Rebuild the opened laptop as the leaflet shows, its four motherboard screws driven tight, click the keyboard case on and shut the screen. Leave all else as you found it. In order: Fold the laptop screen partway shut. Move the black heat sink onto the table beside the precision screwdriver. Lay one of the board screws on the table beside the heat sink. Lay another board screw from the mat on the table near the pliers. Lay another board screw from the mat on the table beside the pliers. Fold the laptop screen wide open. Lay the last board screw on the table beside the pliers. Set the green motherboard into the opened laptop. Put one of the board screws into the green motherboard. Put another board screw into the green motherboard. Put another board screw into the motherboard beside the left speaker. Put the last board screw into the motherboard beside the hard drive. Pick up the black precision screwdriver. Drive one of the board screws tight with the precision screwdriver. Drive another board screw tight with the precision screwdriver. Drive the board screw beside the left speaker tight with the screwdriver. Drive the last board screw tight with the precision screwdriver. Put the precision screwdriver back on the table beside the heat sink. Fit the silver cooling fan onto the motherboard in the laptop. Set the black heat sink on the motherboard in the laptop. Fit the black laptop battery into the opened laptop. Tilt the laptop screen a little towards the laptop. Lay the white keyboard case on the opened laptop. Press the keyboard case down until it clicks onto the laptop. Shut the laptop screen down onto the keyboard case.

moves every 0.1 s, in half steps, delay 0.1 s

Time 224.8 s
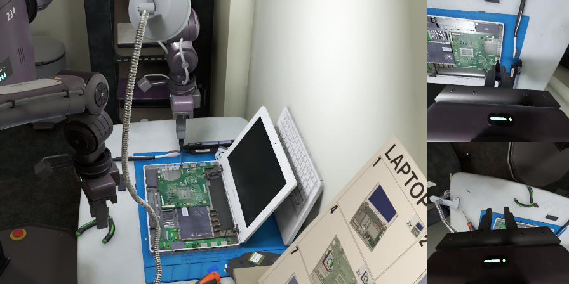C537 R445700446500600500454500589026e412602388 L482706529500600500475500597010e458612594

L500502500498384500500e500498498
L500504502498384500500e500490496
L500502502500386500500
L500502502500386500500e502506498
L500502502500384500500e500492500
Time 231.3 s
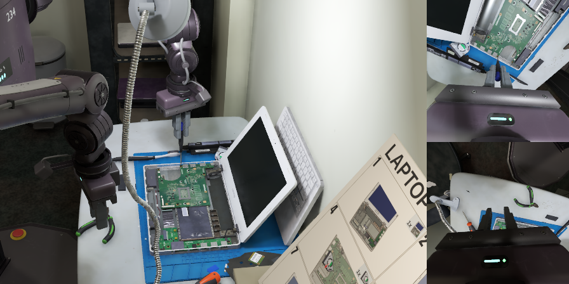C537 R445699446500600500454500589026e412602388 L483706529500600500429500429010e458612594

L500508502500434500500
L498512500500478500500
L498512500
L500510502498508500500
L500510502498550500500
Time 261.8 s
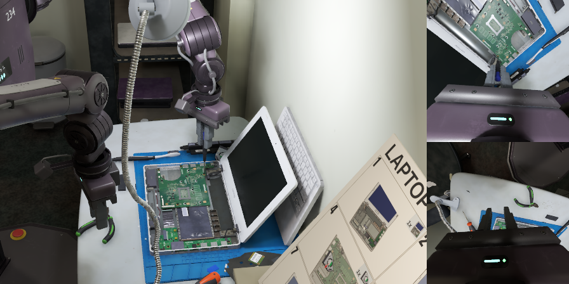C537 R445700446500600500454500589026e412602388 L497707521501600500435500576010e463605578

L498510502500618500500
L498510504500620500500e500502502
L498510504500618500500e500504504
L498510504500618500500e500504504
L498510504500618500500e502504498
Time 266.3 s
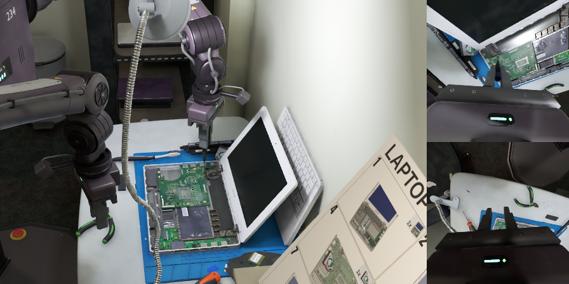C537 R445699446500600500454500589026e412602388 L498707521500600500461500408010e464613582

L498510502500548500500
L498510502500594500500e500484490
L498510502500614500500
L498510502500618500500
L498510502500618500500
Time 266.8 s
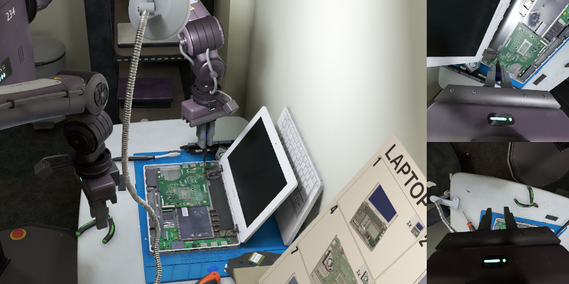C537 R445700446500600500454500589026e412602388 L498707521501600500411501454010e464610581

L498510502500618500500
L498510502500618500500
L498510502500618500500
L498510502500618500500e500492494
L496510502500618500500e500500500
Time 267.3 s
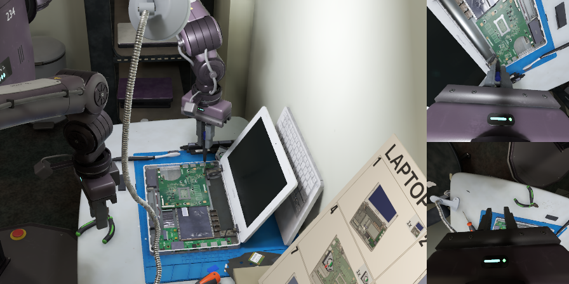C537 R445699446500600500454500589026e412602388 L498708521500600500420500560010e463606578

L498510504500618500500e500498498
L498510504500616500500e500502502
L498510504500616500500
L498510504500618500500e500502502
L498510504500618500500e500500500
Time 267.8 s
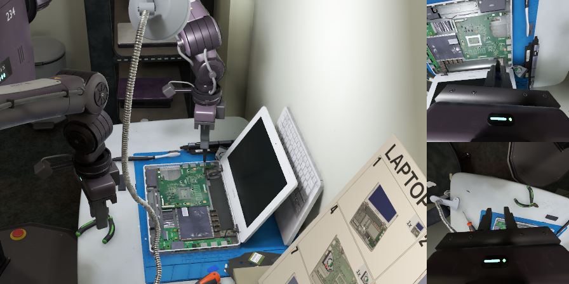C537 R445699446500600500454500589026e412602388 L497708521500600500517500599010e463605578

L498510504500618500500e500500500
L498510504500618500500e502506500
L498510502500618500500e502506500
L500510504500618500500e500498496
L500510502500618500500e500500500
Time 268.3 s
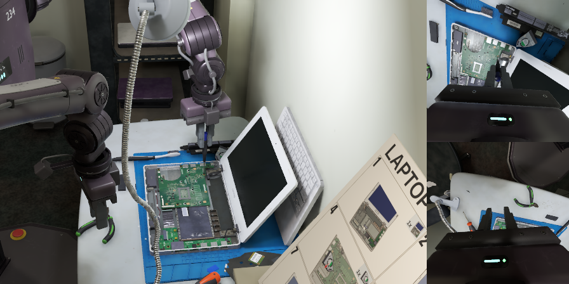C537 R445699446500600500454500589026e412602388 L497708522500600500596500528010e463606579

L500510502500618500500e502504498
L500510502500610500500e500492494
L498510502500568498500
L498510502500524498500
hold
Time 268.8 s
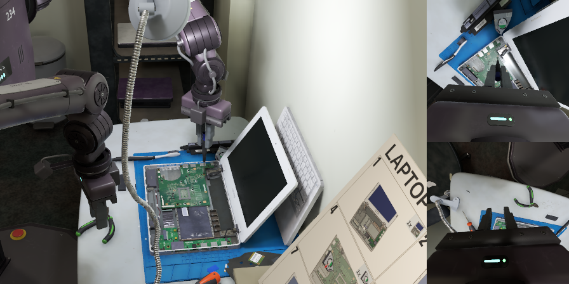C537 R445699446500600500454500589026e412602388 L497708521501600500584499446010e463604578

hold
L500502504
L500498504
L498494502
L498492500500494500500
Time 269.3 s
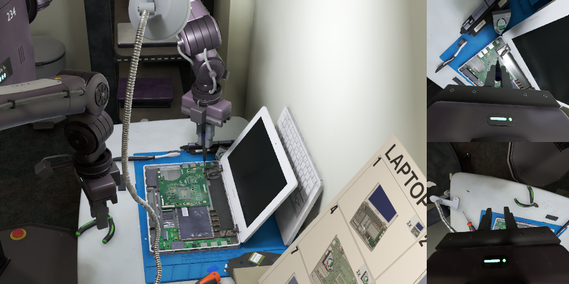C537 R446700446500600500454500589026e412602388 L498707522501600500584499446010e463604578

L498496502500452500500
L498500502498408500500
L498502502498388500500
L500502502498384500500
L500502502500384500500e502516504
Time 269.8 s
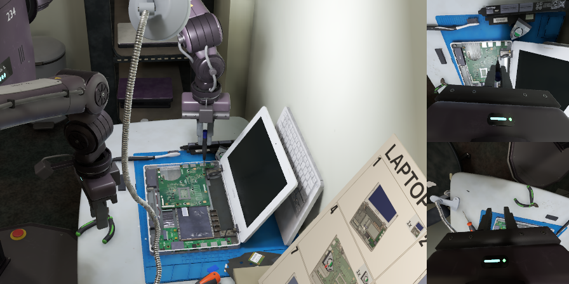C537 R446699446500600500454500589026e412602388 L497706522501600500599500513010e463607581

L498502502500386500500
L498502500500386500500
L498502500498384500500e502512502
L498502502498384500500e500496498
L500502500500386500500
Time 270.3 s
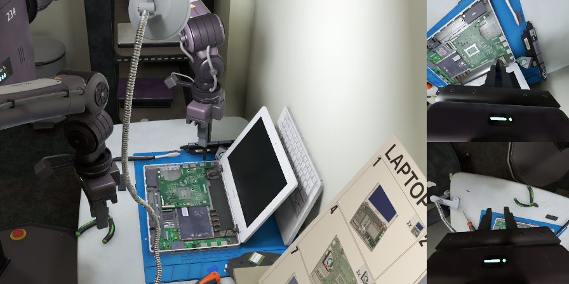C537 R446699446500600500454500589026e412602388 L497706522501600500522500598010e463612583

L500502500500386500500e502496492
L500502502498384500500
L500500502498384500500e500494496
L498502502500384500500e500490496
L500500500500384500500e502496492
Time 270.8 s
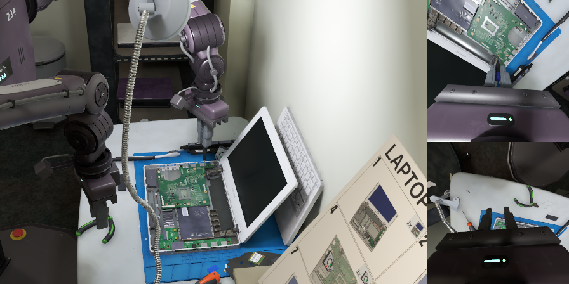C537 R445700446500600500454500589026e412602388 L498706521501600500430501571010e463612582

L498502502500386502500e500496498
L500502502498386500500
L500502502498384500500e500496498
L500502502500384500500
L500500500500386500500e500492498
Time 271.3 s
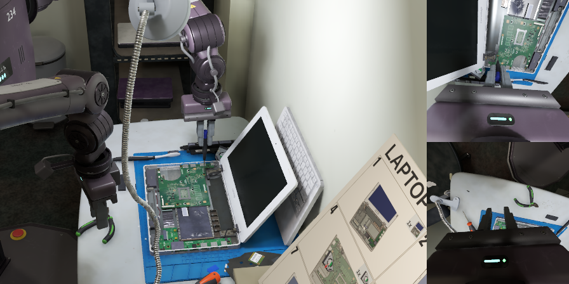C537 R446699446500600500454500589026e412602388 L498706521501600500405501469010e463612582

L498502502498384500500
L500500502498392500500e500506502
L498508504500434500500
L500512502500478500500
L498512502
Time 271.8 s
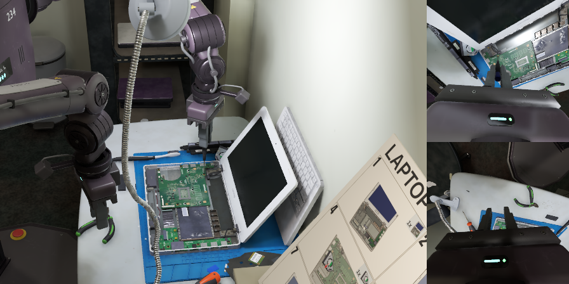C537 R445699446500600500454500589026e412602388 L498707521501600500460500408010e464614583

L498510502500508500500
L498510502500550500500
L498510502500594500500e500482492
L498510502500614500500e500476488
L498510502500618500500e500482490
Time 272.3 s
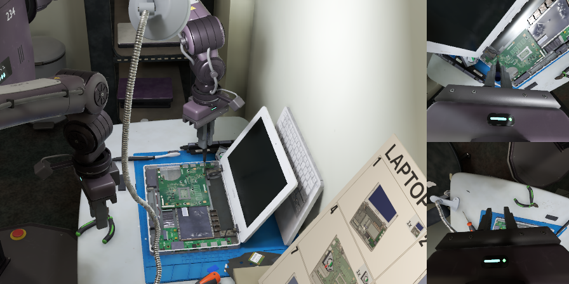C537 R445699446500600500454500589026e412602388 L498708521501600500423500436010e464612582

L498510502500618500500e500488492
L498510502500618500500
L498510502500618500500
L496510502500618498500
L496510502500616498500
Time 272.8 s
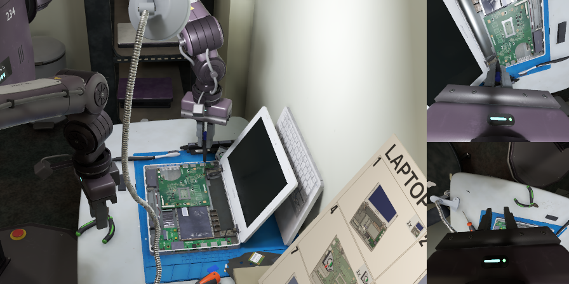C537 R445699446500600500454500589026e412602388 L498708521500600500409500540010e464608580

L498510504500618500500e500490492
L498510504500618500500e500500498
L498510504500618500500e500498498
L498510504500618498500e500500500
L498510502500618498500e500500498
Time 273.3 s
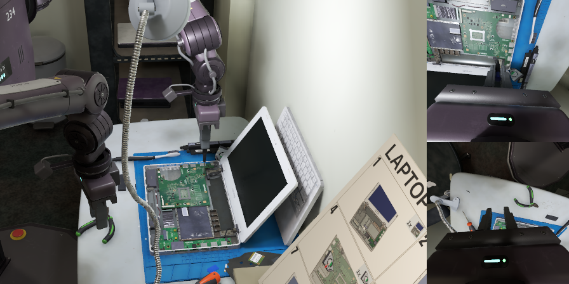C537 R445699446500600500454500589026e412602388 L497708521500600500495500600010e463605579

L500510502500618500500e502506498
L500510502500618500500e502502496
L500510504500618500500e500500502
L500510502500618500500e500496498
L500510502500618500500e500496498
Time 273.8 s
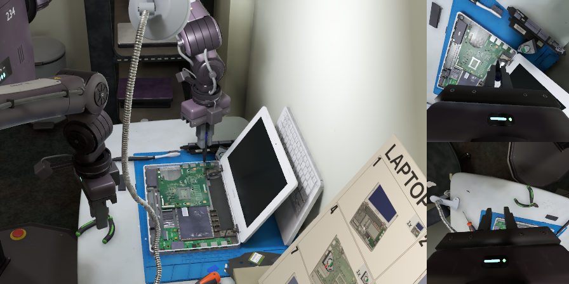C537 R445699446500600500454500589026e412602388 L497708522500600500587500549010e463605579

L500510502500618500500e500504502
L500510502500618500500e500506504
L500510502498610500500e500502502
L498510502498568500500e500502502
hold
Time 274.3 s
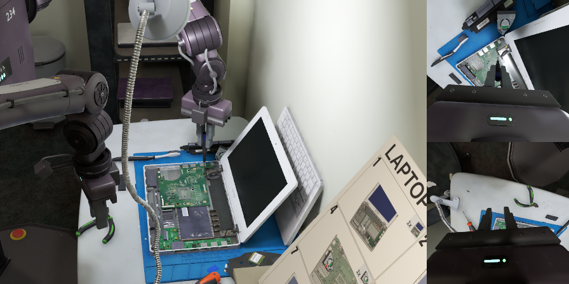C537 R445699446500600500454500589026e412602388 L498708522500600500585500448010e463606579

L498510502500506500500
hold
hold
L498502502
L498498502
L498494502
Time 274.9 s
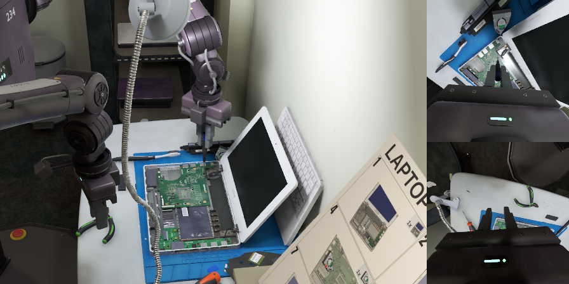C537 R446700446500600500454500589026e412602388 L498708522500600500584500446010e463605579

L498492502500492500500
L500496502500452500500
L500500502498408500500
L498502502498388500500
L498502502500386500500
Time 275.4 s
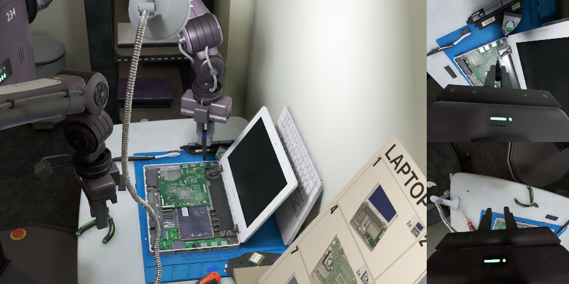C537 R445699446500600500454500589026e412602388 L498706522500600500598500480010e463607581

L498502502500386500500
L498502502500384500500e502514502
L498502502500384500500e502498494
L498502500500384500500e500494498
L498502500500386500500e500498500
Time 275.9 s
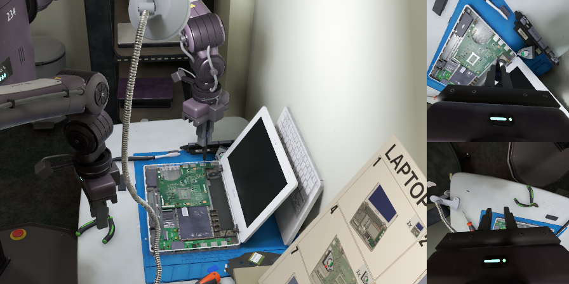C537 R445699446500600500454500589026e412602388 L497706522500600500562500579010e463612582

L500502502500384500500e500498500
L500502502500384500500e500498500
L500502500500386500500e500494498
L500502500500384500500
L500502500500384500500e500494498
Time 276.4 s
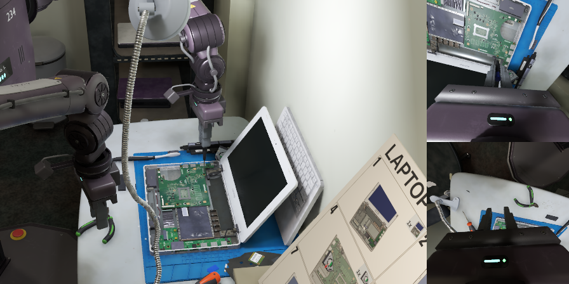C537 R445699446500600500454500589026e412602388 L497706521500600500447500585010e464613582

L498502502498386500500
L500500500498386500500e500496498
L500502504500384500500e500490496
L500500502500384500500e500494498
L498502502500386500500e500496498
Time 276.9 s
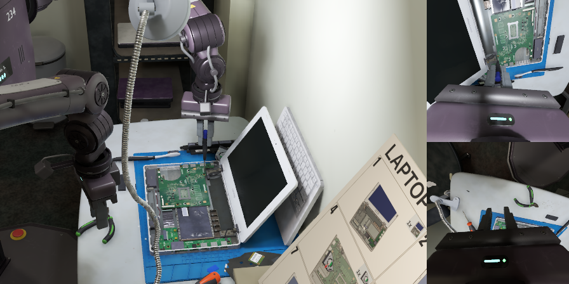C537 R446699446500600500454500589026e412602388 L498706521501600500400501502010e464612582

L500502502500384500500
L500502502498384500500e500498498
L500502504498392500500
L500504502498434500500
L498512502500478500500e502502496
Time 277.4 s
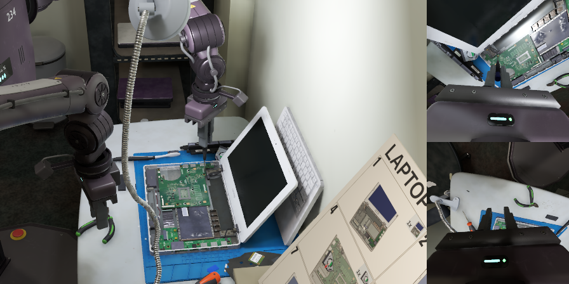C537 R446699446500600500454500589026e412602388 L498706521501600500452500412010e463613582

L500512500e502496494
L498510500500508500500e502496492
L498510502500550500500e500492496
L498510502500594500500e500486492
L498510502500614500500
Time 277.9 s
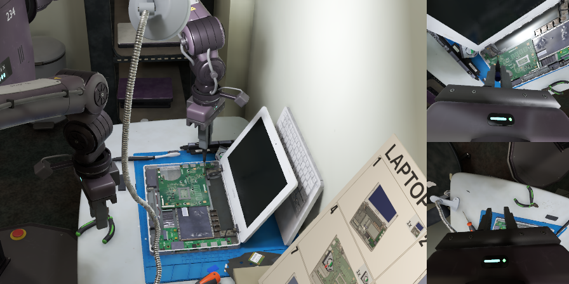C537 R445699446500600500454500589026e412602388 L498708521501600500447501415010e464612581

L498510502500618500500
L498510502500618500500
L498510502500618500500
L498510502500618500500e498476486
L498510502500616500500e500486488
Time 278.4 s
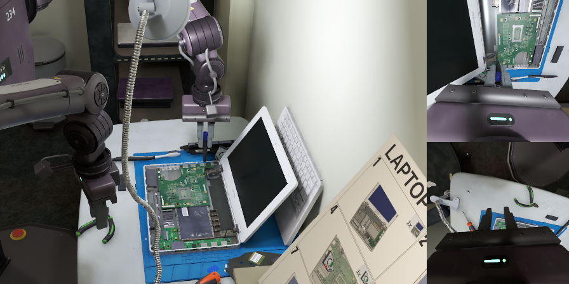C537 R445699446500600500454500589026e412602388 L498708521501600500400501508010e464608580

L496510502500616500500e500494496
L496510504500618500500e500498500
L498510504500618500500e500498500
L498510504500618500500e500504502
L498510504500618500500e500500498
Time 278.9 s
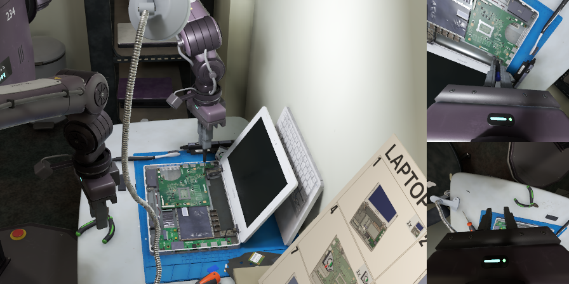C537 R445699446500600500454500589026e412602388 L497708521500600500463500593010e463605579

L498510504500618500500e500500500
L498510504500618498500e500500500
L498510504500618498500e502506498
L500510502500618500500e500498500
L500510502500618500500e502504496
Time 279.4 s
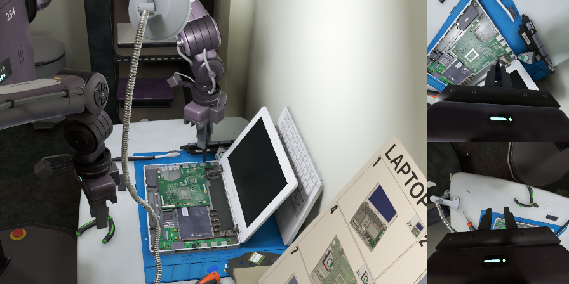C537 R445699446500600500454500589026e412602388 L497708521501600500575500566010e463605579

L500510502500618500500e500498498
L500510502500618500500e500498498
L500510502500616500500e500502504
L500510502500610500500
L500510502498570500500
